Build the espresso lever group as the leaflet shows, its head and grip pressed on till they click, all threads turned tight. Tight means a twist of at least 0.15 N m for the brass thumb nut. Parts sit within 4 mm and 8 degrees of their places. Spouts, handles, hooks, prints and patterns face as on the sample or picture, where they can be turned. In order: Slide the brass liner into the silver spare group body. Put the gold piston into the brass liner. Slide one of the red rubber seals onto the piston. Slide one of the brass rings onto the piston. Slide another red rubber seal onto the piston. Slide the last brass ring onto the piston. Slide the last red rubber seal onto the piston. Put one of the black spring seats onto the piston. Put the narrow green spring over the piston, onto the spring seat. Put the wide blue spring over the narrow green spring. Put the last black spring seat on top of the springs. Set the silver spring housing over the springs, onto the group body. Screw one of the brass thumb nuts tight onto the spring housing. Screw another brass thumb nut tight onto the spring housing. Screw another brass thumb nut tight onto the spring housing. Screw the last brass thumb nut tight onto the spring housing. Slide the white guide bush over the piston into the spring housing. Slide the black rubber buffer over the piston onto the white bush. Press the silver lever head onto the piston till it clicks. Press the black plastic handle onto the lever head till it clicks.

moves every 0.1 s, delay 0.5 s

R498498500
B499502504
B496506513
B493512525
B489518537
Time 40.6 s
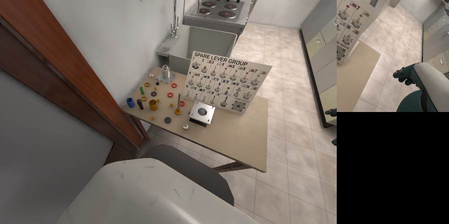C558 R626587290500600500550500587096t515488623i521606624m504606625r487607622l472604602e602594211 E530557

R496497502 B485524549
B482528559
B479531566
B478533571
B477535574
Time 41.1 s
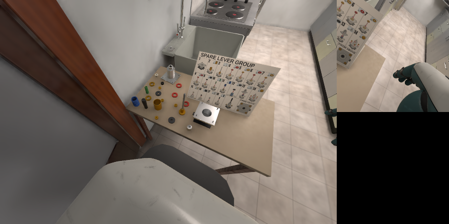C558 R625588290499600500550500587096t515488623i521606624m504606625r487607622l472604602e601594210 E530557

B476536576
B476535575
B477533572
B479530565
B482527558
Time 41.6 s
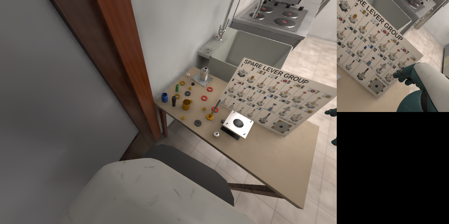C558 R625587290500600500550500587096t515488623i521606624m504606625r487607622l472604602e603594208 E530557

B485523550
B489518537
B493513525
B497506513
hold
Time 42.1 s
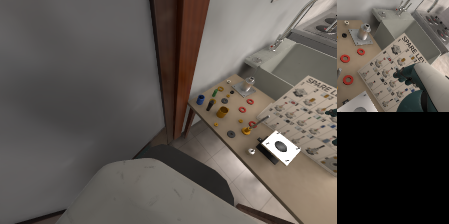C558 R626587290500600500550500587096t515488623i521606624m504606625r487607622l472604602e604594208 E530557

hold
hold
hold
hold
hold
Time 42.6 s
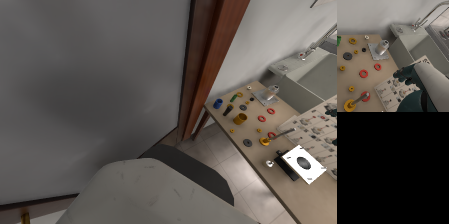C558 R626587290500600500550500587096t515488623i521606624m504606625r487607622l472604602e603594210 E530557

hold
hold
E497499
E481496
E453491
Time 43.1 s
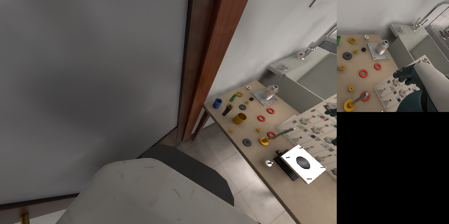C558 R625587290500600500550500587096t515488623i521606624m504606625r487607622l472604602e602594211 E530557

E419485
E389479
E369476
R498498500 E363474
E369475
